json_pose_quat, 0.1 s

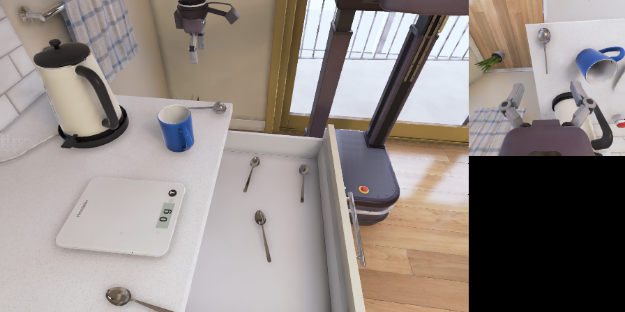R 507 -654 1087, 0 1 -100, 100 1 0, 70. Camera 1169 -467 1415, -70 -10 -71, -14 99 -1
{"arm": {"position": [0.507, -0.654, 1.087], "rotation": [0.002, -0.705, -0.709, -0.003], "gripper": 0.070}}

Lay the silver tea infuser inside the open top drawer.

{"arm": {"position": [0.507, -0.654, 1.059]}}
